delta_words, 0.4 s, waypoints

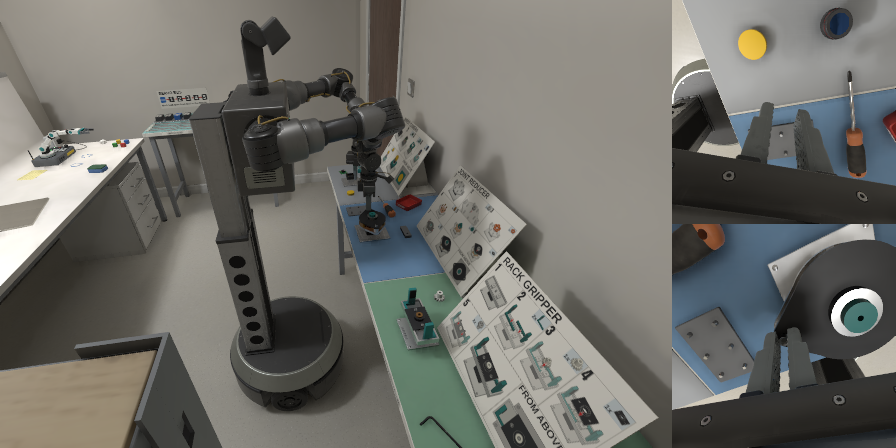R 108 729 1237, 0 100 0, -4 0 -100, 9. L 82 702 1461, 0 100 0, 97 0 -26, 22. Base. Camera 818, -2 55 84, 100 4 0

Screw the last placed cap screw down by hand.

R right 1 up 1 near 1 cw 20 close 2 L near 1 tipaway 0 B500500500
